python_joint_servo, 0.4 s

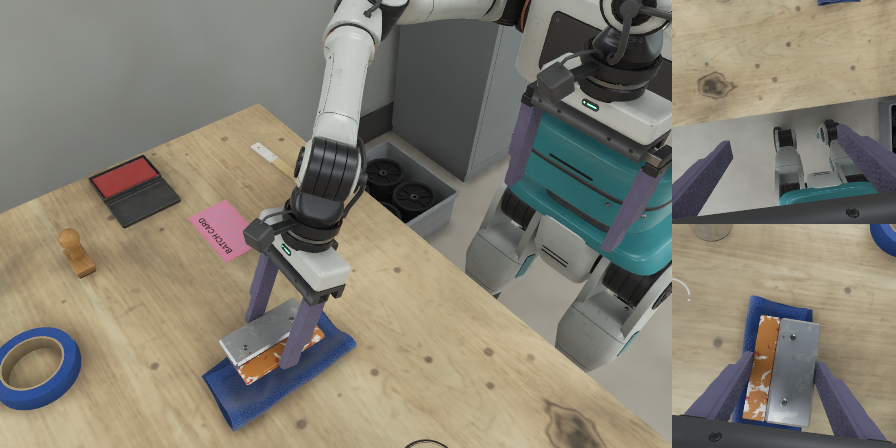R joints 103 6 -116 55 -82 64 -129, 674 -65 60, 37 -1 -93, -3 -100 0, 74. L joints 124 32 -90 106 123 -98 77, 358 102 238, 0 0 -100, 0 -100 0, 128. Torso joints 363. Camera 875 319 720, -43 -54 -72, -78 62 0
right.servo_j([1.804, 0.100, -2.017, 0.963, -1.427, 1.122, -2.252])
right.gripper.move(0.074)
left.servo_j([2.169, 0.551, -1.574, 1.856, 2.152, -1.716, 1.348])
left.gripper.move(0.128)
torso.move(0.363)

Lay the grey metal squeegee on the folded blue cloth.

right.servo_j([1.791, 0.096, -2.015, 0.974, -1.439, 1.099, -2.270])
right.gripper.move(0.064)
